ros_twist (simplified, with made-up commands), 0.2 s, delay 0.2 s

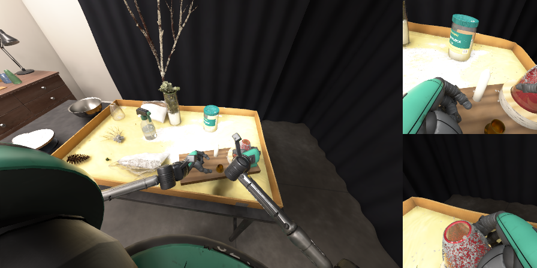R 527 -20 89, 68 34 -65, 45 -89 1, 68, tips 16 5 124, 21 87 125, 4 90 125, -13 88 122, -28 84 109. L 405 115 76, 34 -67 -66, -89 -45 0, 33, tips 15 -13 124, 15 -80 126, 6 -44 75, -10 -40 66, -21 -39 60. Base. Head 20 44. Camera 78 28 592, 67 25 -70, 34 -94 0

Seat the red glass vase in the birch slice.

right_twist: {linear: {x: 0.000, y: 0.000, z: 0.000}, angular: {x: 0.00, y: 0.00, z: 0.00}}
right_gripper: {position: 0.053}
right_thumb: {thumb_x: 0.000, thumb_y: 0.000, thumb_z: 0.000}
right_index: {index_x: 0.000, index_y: 0.000, index_z: 0.000}
right_middle: {middle_x: 0.000, middle_y: 0.000, middle_z: 0.000}
right_ring: {ring_x: 0.000, ring_y: 0.000, ring_z: 0.000}
right_little: {little_x: 0.000, little_y: 0.000, little_z: 0.000}
left_twist: {linear: {x: 0.000, y: 0.000, z: 0.000}, angular: {x: 0.00, y: 0.00, z: 0.00}}
left_gripper: {position: 0.034}
left_thumb: {thumb_x: 0.000, thumb_y: 0.000, thumb_z: 0.000}
left_index: {index_x: 0.000, index_y: 0.000, index_z: 0.000}
left_middle: {middle_x: 0.000, middle_y: 0.000, middle_z: 0.000}
left_ring: {ring_x: 0.000, ring_y: 0.000, ring_z: 0.000}
left_little: {little_x: 0.000, little_y: 0.000, little_z: 0.000}
cmd_vel: {linear: {x: 0.000, y: 0.000}, angular: {z: 0.00}}
head: {pan: 0.00, tilt: 0.00}
